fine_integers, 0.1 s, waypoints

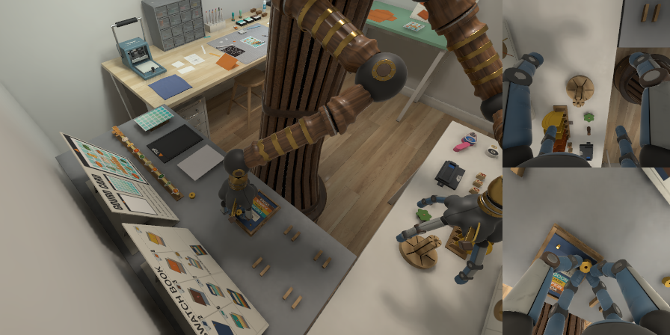R 483 -293 41, 0 0 -100, -80 -60 0, 21, tips 0 -23 179, 11 13 173, -4 17 177, -20 0 178. L 660 285 213, 0 0 -100, 0 -100 0, 195, tips 0 110 179, 110 0 179, 0 -110 179, -110 0 179. Base. Camera 927 -275 859, -62 3 -78, 1 100 3
48254,-29254,4131,-28060,14097,32,2089,0,-2341,17928,1098,1255,17313,-437,1708,17706,-2012,11,17835,66035,28510,21336,31391,13,-24,19540,0,10975,17883,10981,-2,17880,0,-10978,17881,-10984,0,17878,0,0,0

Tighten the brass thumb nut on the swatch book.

48555,-29264,3905,-28046,14062,9,2509,0,-2341,17728,2098,255,17713,-37,2308,17806,-2313,136,17866,66106,28399,21337,31406,11,-14,19540,0,10975,17883,10981,-2,17880,0,-10978,17882,-10984,0,17878,20,-32,3
